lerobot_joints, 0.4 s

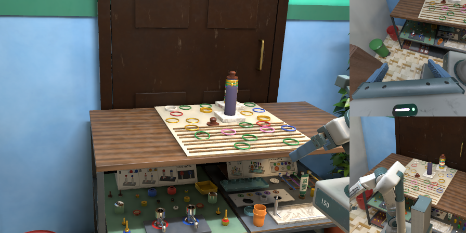R joints -41 3 2 120 -41 81 -51, 386 106 274, 24 -66 -71, -94 -34 -1, 110. Torso joints 444. Base. Camera 918 766 599, -29 -91 -31, -96 29 3
{"j1.pos": -41.0, "j2.pos": 3.1, "j3.pos": 2.1, "j4.pos": 120.0, "j5.pos": -41.2, "j6.pos": 81.2, "j7.pos": -50.6, "grip.pos": 100, "t1.pos": 444.2, "forward.pos": 0.0, "left.pos": 0.0, "turn_left.pos": 0.0}

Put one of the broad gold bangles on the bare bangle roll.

{"j1.pos": -40.9, "j2.pos": 3.1, "j3.pos": 2.0, "j4.pos": 120.0, "j5.pos": -41.2, "j6.pos": 81.1, "j7.pos": -50.8, "grip.pos": 100, "t1.pos": 444.2, "forward.pos": 22.6, "left.pos": -1.4, "turn_left.pos": -7.4}
